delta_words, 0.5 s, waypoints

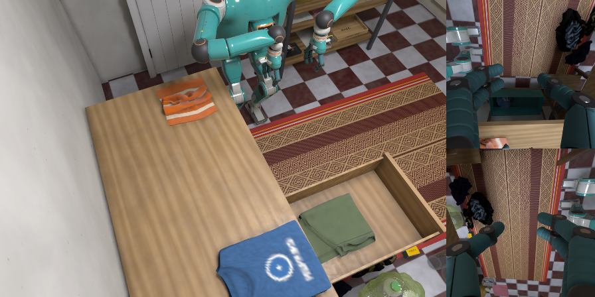R 188 1139 1026, 0 100 -9, -38 9 92, 45, tips 0 -32 145, 12 31 146, -12 31 146. L 389 1144 1116, 0 100 -8, 39 -7 -92, 47, tips 0 33 145, 12 -32 146, -12 -31 146. Base. Camera 2103, -2 86 50, 100 2 0

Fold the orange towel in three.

R left 1 tipaway 1 open 1t500500500i500500500m500499500 L left 1 away 1 tipaway 0 close 1t500501500m500500500 B441433501
